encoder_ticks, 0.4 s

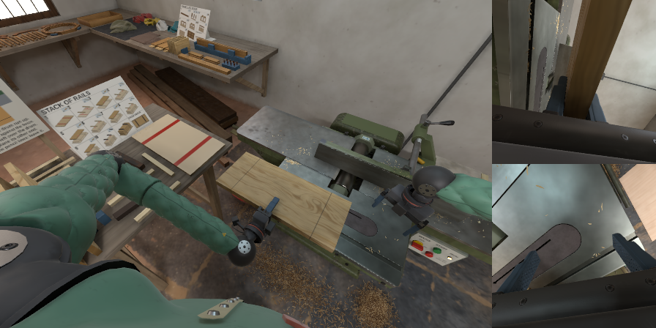R joints 70 71 -95 123 70 -73 -80, 576 -370 933, 0 0 -100, -70 -71 0, 110. L joints 51 40 -113 129 -53 -83 13, 524 22 932, 94 -32 -7, 7 -1 100, 22. Torso joints 825. Base. Head 16 49. Camera 138 19 1580, 63 18 -76, 27 -96 0
2841,2854,968,3450,2848,1213,1139,110,2627,2505,768,3517,1449,1108,2193,22,825,0,0,2048,2229,2603

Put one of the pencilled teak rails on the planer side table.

2841,2853,968,3450,2847,1211,1142,110,2575,2437,746,3410,1345,1096,2239,0,825,0,0,2048,2227,2602
